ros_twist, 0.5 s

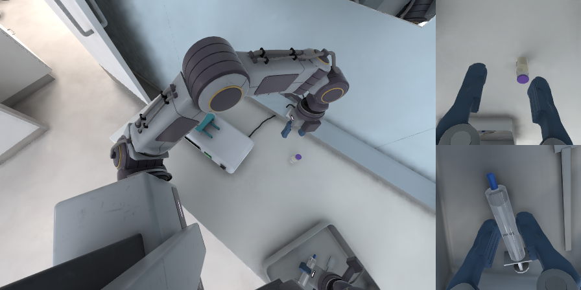R 361 -220 33, 0 0 -100, 51 -86 0, 16. L 487 164 135, -4 -16 -99, 97 -25 0, 42. Base. Camera 180 52 568, 13 34 -93, 94 -35 0

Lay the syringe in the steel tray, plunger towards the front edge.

right_twist: {linear: {x: 0.000, y: -0.001, z: -0.010}, angular: {x: 0.00, y: 0.00, z: -0.02}}
right_gripper: {position: 0.026}
left_twist: {linear: {x: 0.000, y: 0.000, z: 0.000}, angular: {x: 0.00, y: 0.00, z: 0.00}}
left_gripper: {position: 0.042}
cmd_vel: {linear: {x: 0.000, y: 0.000}, angular: {z: 0.000}}
